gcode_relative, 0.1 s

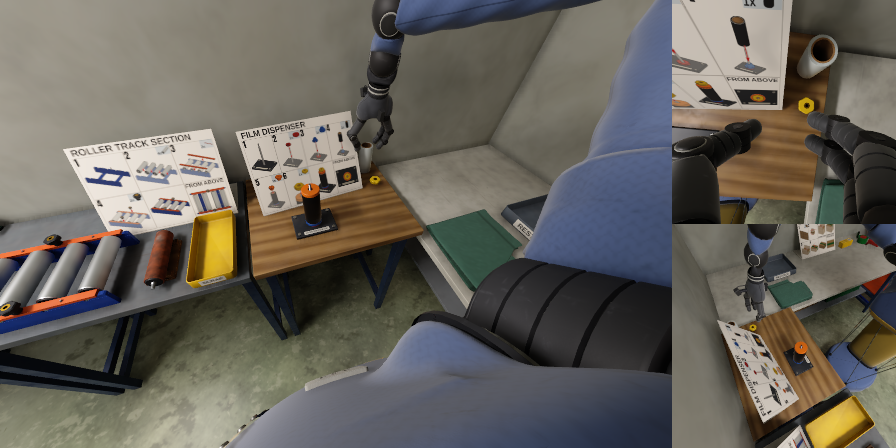R 730 -464 216, 20 -6 -98, -10 -99 4, 53, tips 0 -39 177, 15 37 178, -15 37 178. Camera 125 -42 625, 59 -29 -76, -44 -90 0

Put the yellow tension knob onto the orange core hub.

G91 G1 X5.2 Y-15.8 Z-16.9 A0.4 B2.0 C3.3 S53.5
